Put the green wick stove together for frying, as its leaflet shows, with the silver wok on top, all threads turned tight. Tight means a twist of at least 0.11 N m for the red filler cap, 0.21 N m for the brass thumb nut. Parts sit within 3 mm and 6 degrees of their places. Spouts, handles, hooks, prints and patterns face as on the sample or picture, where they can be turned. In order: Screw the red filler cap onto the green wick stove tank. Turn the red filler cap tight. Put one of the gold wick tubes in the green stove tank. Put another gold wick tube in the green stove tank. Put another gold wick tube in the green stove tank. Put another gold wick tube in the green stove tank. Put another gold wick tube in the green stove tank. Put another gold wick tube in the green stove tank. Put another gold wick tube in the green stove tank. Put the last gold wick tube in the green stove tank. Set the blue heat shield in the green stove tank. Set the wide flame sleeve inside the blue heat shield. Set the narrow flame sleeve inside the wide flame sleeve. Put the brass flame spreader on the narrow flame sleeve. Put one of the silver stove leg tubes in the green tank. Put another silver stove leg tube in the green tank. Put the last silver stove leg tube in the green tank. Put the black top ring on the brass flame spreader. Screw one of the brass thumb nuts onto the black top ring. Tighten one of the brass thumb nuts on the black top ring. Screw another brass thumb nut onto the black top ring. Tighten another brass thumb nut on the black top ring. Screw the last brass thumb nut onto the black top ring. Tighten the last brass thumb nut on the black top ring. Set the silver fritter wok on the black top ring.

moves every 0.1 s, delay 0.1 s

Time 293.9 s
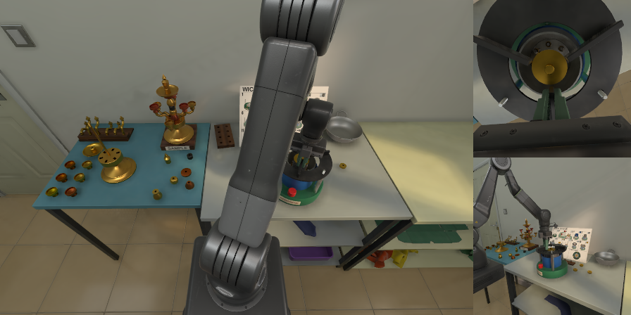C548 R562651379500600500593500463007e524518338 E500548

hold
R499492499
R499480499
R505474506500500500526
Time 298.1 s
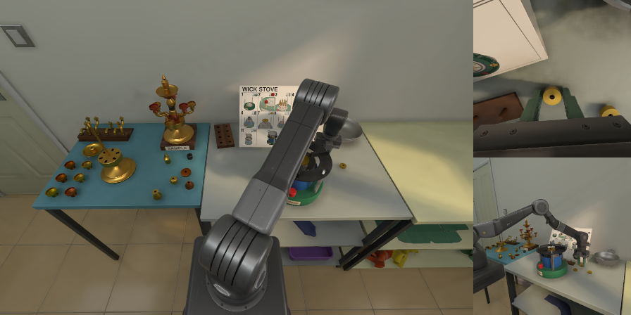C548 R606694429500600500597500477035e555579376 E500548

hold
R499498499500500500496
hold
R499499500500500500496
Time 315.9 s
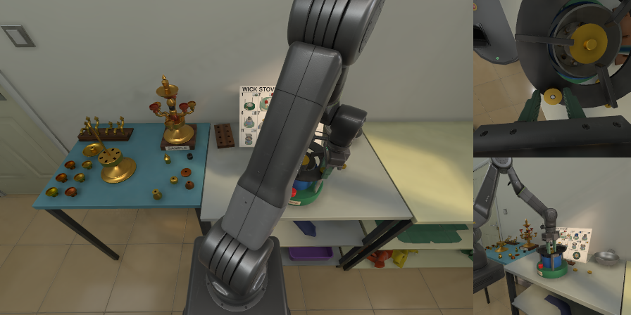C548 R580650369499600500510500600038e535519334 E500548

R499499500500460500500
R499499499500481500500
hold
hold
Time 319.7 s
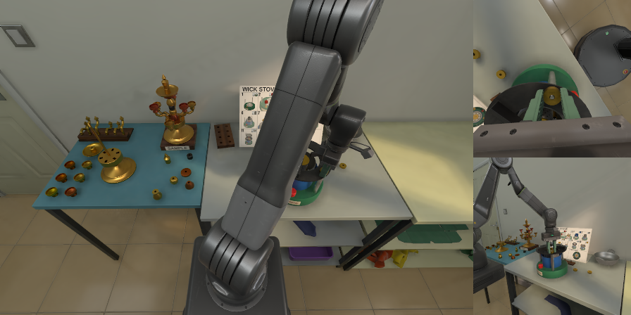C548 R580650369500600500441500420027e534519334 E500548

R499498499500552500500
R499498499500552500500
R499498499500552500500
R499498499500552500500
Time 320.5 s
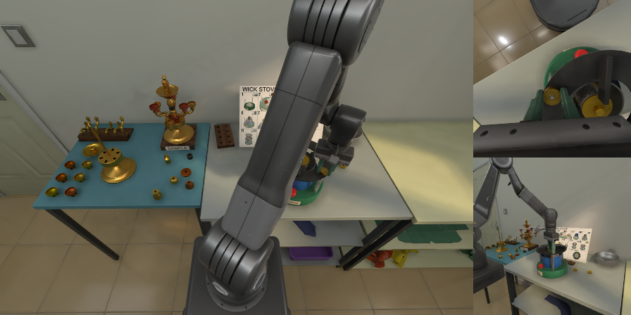C548 R580650370500600500408500540027e535519334 E500548

hold
hold
hold
R499497498
hold
hold
R499497498500500500511
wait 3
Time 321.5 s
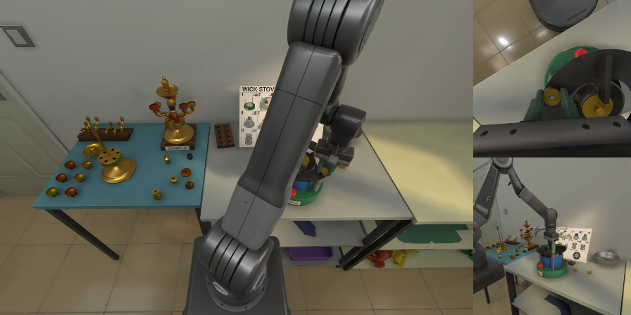C548 R580650369500600500409500540027e534519334 E500548

hold
hold
R499499500500488500500
R499499500500467500500
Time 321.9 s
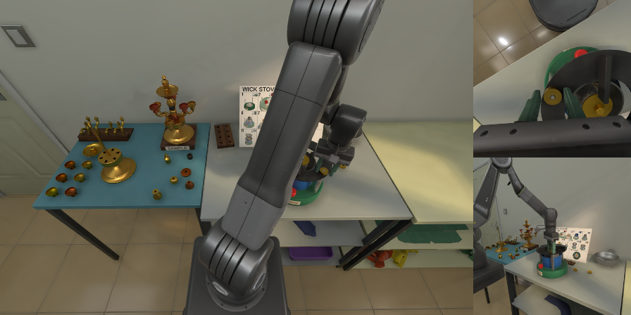C548 R580649369500600500409500540038e534519334 E500548

R499499499500453500500
R498500499500449500500
R499499499501449500500
R499499499501448500500
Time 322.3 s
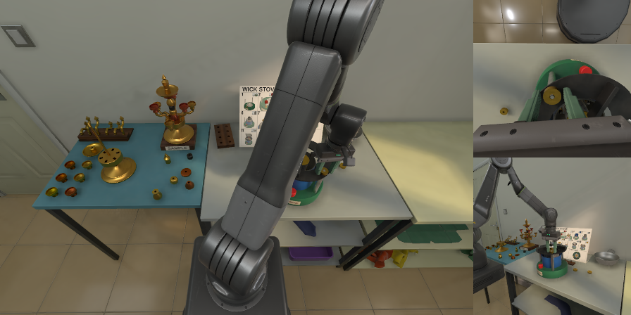C548 R580649369500600499402500480038e534519334 E500548

R499499499500448500500
R499499500500448500500
R499499500500448500500
R499500499500448500500
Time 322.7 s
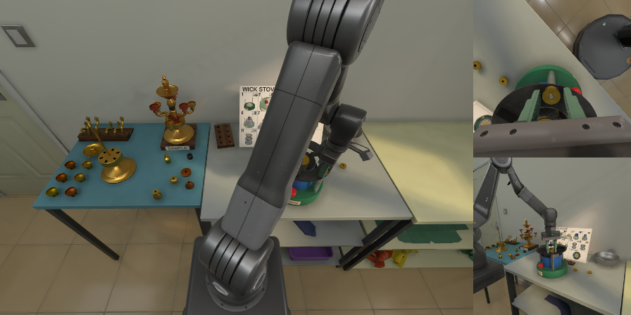C548 R580649369500600500445500417038e534519334 E500548

R499500499500448500500
R499499499500449500500
R499499499500449500500
R499499499500448500500
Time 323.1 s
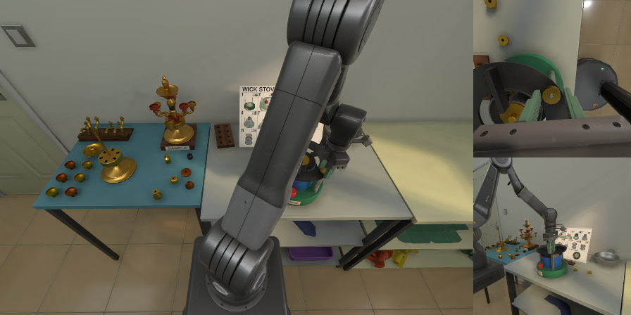C548 R580649369500600500520500402038e534519334 E500548

R499499499500448500500
R499499499500448500500
R499499499500448500500
R499499500500448500500
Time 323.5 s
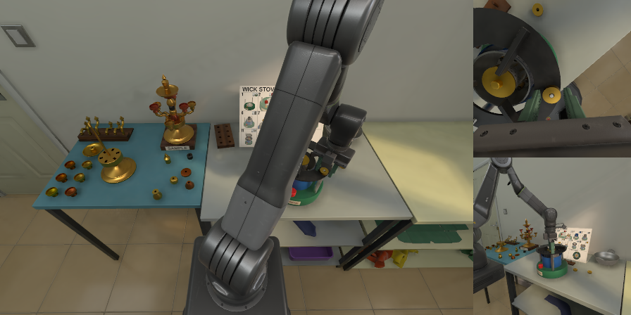C548 R580649369500600500583500445038e534519334 E500548

R499499500500448500500
R499500499500448500500
R499500499501449500500
R499499499501449500500
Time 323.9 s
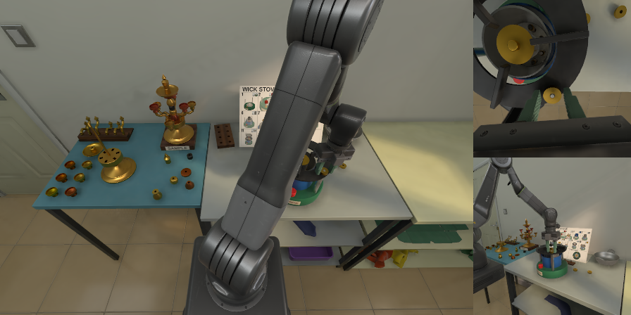C548 R580649369500600500598500520038e534519334 E500548

R499499499500448500500
R499499499500448500500
R499499500500448500500
R499499499500448499500
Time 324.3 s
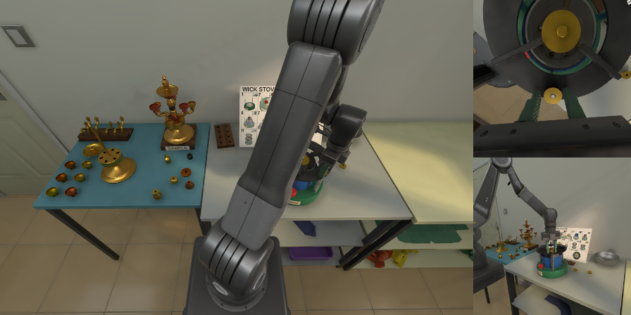C548 R580649369499600500555500583038e534519334 E500548

R499500499500448499500
R499499499500448500500
R499499500500460500500
R499499499500481500500
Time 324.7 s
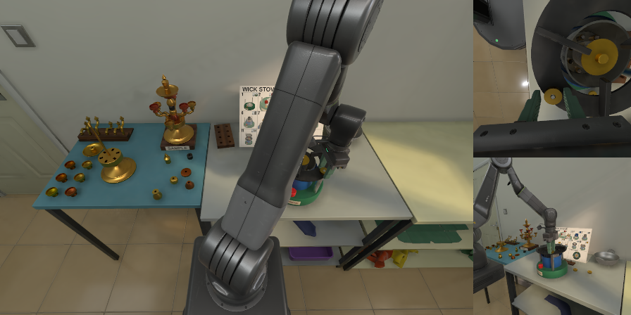C548 R580649369500600500480500598038e534519334 E500548

hold
hold
R499499500501500500496
hold
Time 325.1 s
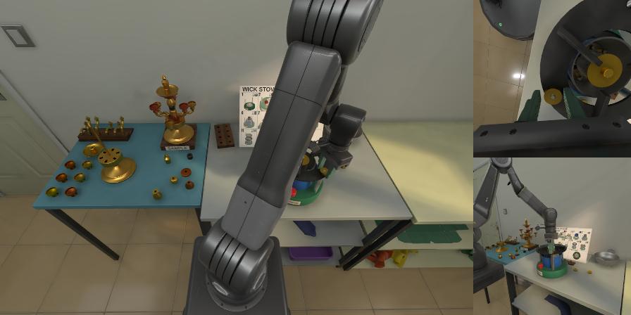C548 R580649369500600499464501593038e534519334 E500548

hold
hold
R499500499500500500496
hold
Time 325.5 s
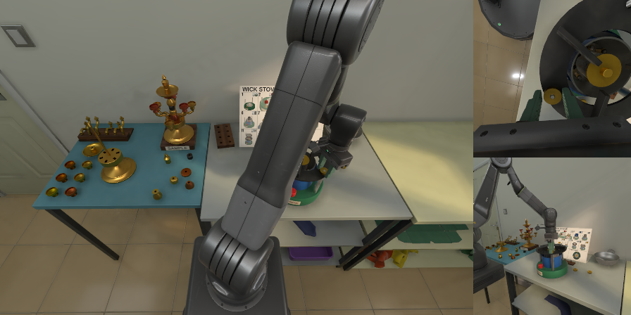C548 R580649369500600500463500593034e534519333 E500548

R500499499500500500496
hold
R500499499500500500496
hold
R500499499500512500500
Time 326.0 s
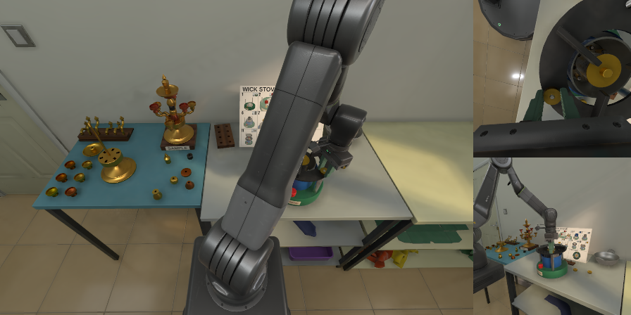C548 R580650369500600500463500593027e534519334 E500548

R500499499500534500500
R500499498500549500500
R500499498500553500500
R500499498500553500500
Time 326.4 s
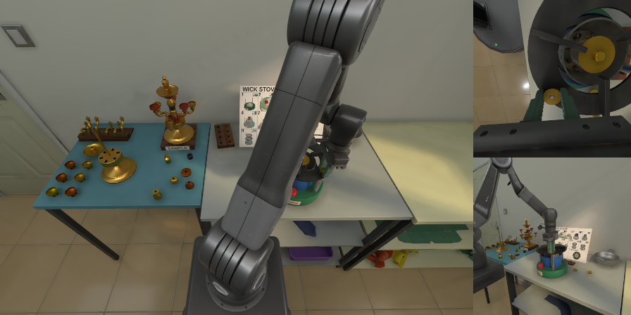C548 R580650370500600500505500600027e534519333 E500548

R500499498500554500500
R500499498499554500500
R500499497499554500500
R499499497499554500500
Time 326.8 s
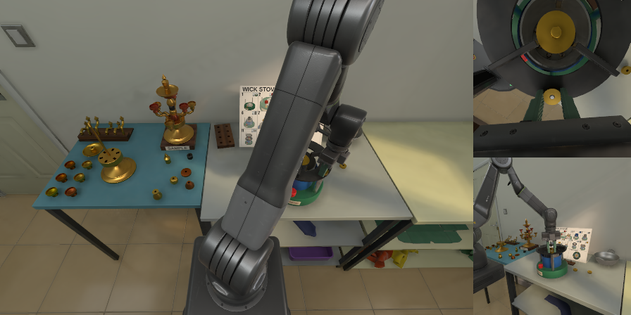C548 R580650370500600501575500566027e534519333 E500548

R499499497499554500500
R499499497500553500500
R499498497500553500500
R499498497499554500500
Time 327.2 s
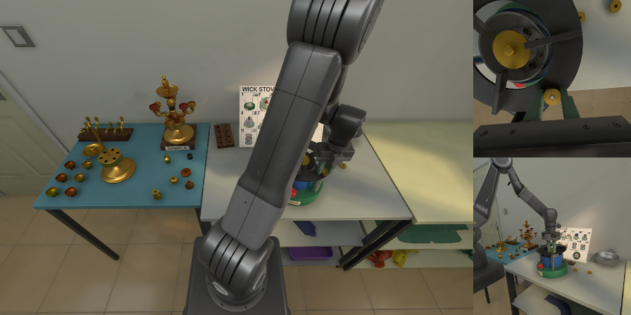C548 R580650370500600501600500492027e534519333 E500548

R499498497499554501500
R498498497500554501500
R498498497500554500500
R498498497500554500500
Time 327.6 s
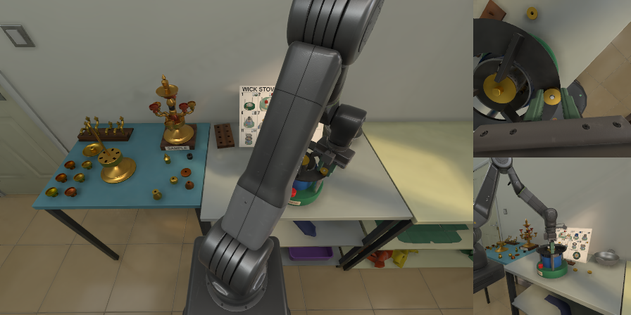C548 R580650370500600500563500422027e534519333 E500548

R498498497500554500500
R498498498500554501500
R498498498500554501500
R498498498500554500500
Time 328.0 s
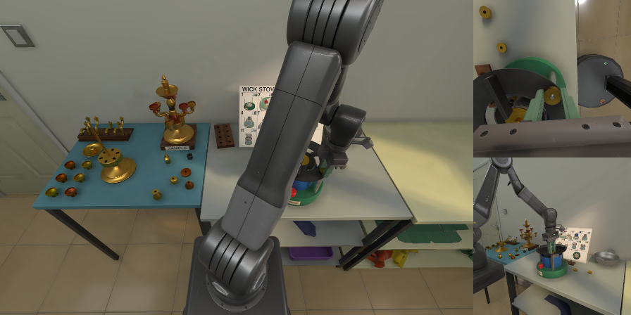C548 R580650369500600500488500401027e534519333 E500548

R498498498500553500500
R498498498500553500500
R498498499500554500500
R498498499500554500500
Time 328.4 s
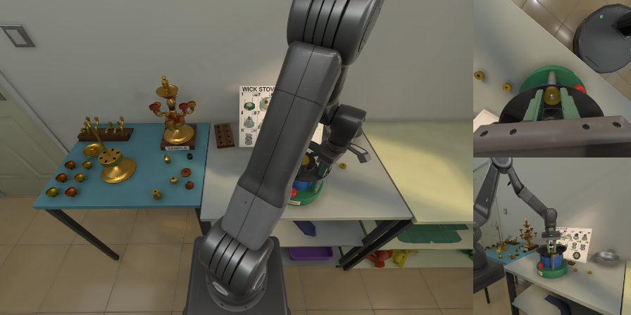C548 R580650369500600500420500439027e534519334 E500548

R498498499500554500500
R498498499500542500500
R499498499500521500500
R499498499500507500500
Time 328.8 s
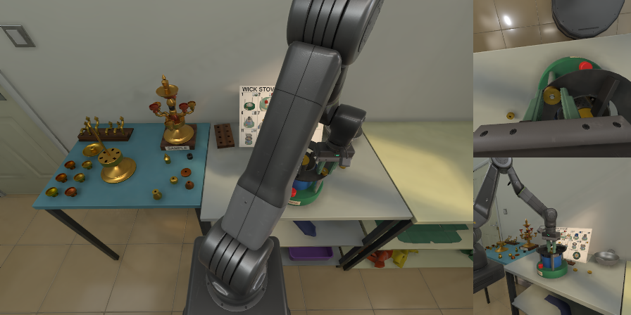C548 R580650369500600500400500507029e534519334 E500548

hold
hold
R499498499500501500510
hold
hold
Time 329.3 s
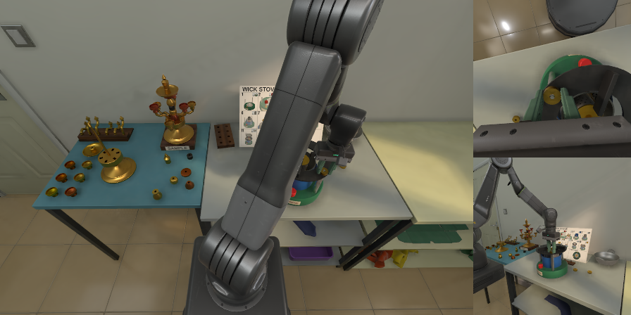C548 R580650369500600500401500513028e534519334 E500548

hold
R499496499
R499490499
R504483504500498500508
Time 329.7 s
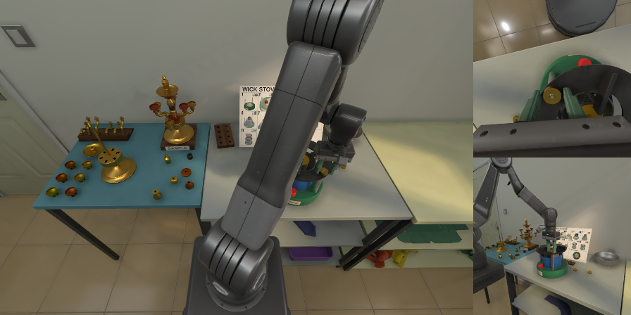C548 R580649369500600500401500513038e534518333 E500548

R514479513500492500500
R525482522500487500500
R532490529500484500500
R535499532500483500500
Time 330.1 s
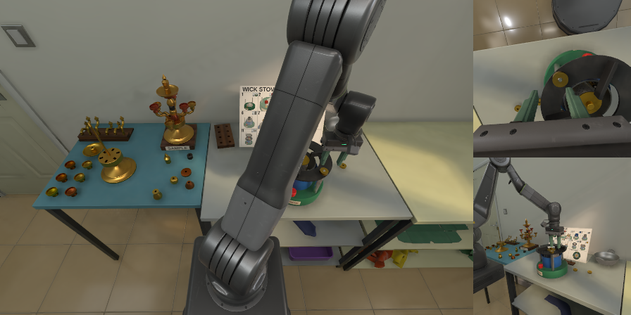C548 R587641375500600500400500503046e535518333 E500548

R535506533500482500500
R534514531501482500500
R533522530501483500500
R530529528500485499500
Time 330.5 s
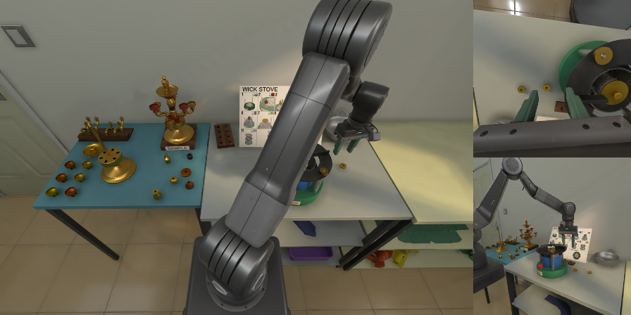C548 R602644389499600500403499476046e545529343 E500548

R527534525500486499500
R525537522501487499500
R524539521501488500500
R523540521501488500500
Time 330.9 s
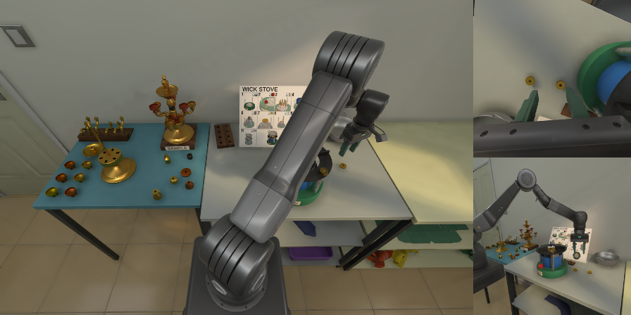C548 R615659401500600499411499455046e556546354 E500548

R523540520501488499500
R519537517501490499500
R514532514500492500500
R509525509500495500500
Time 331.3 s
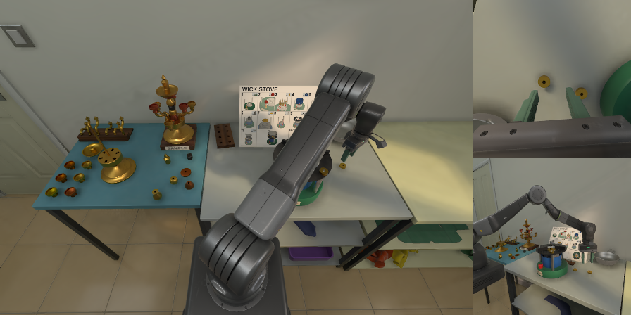C548 R625676409500600500420500440046e564565362 E500548

R504518503
R500509500501500499500
hold
hold
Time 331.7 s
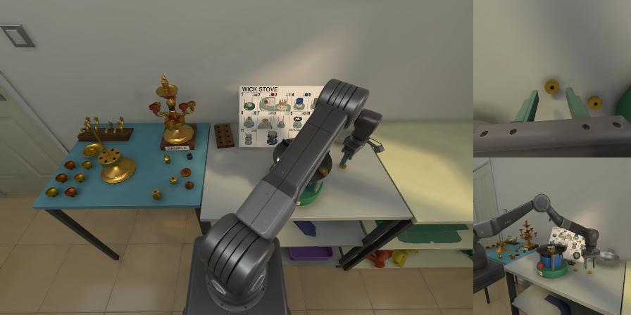C548 R628685412500600500423499437046e566574365 E500548

R499499499
hold
hold
R499499499
R499500499
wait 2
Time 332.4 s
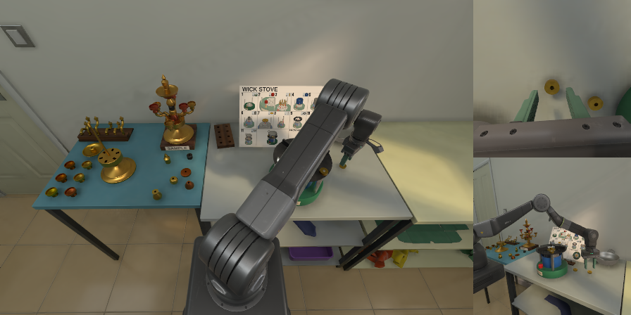C548 R627685412500600500422500437046e566574365 E500548

hold
R499509499
R499519499
R499520500
R500513500
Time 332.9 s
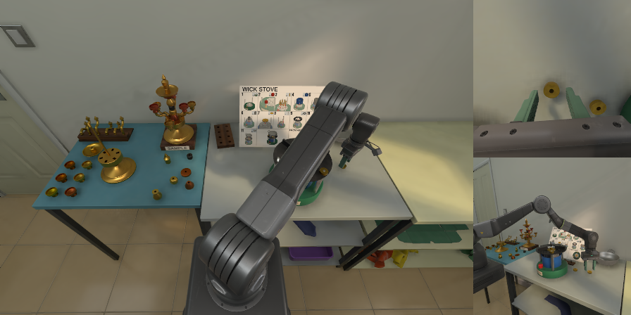C548 R627690412500600500422500437046e567577366 E500548

R499506499
hold
R499499499
R499499499500500500496
